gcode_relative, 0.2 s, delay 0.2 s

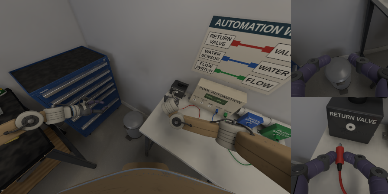R 553 -190 63, 76 -30 -57, -36 -93 0, 7, tips 0 -12 145, 0 12 146. L 465 268 91, 62 -58 -53, -71 -70 -7, 28, tips 0 22 146, 0 -22 147. Base. Head 0 49. Camera 95 2 592, 66 0 -75, 0 -100 0

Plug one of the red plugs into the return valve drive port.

T1 G91 G1 X10.7 Y-9.0 Z-2.6 A0.1 B0.0 C-3.8 S0.0
T2 G91 G1 X0.6 Y2.0 Z-0.1 A-0.3 B0.6 C1.0 S28.0
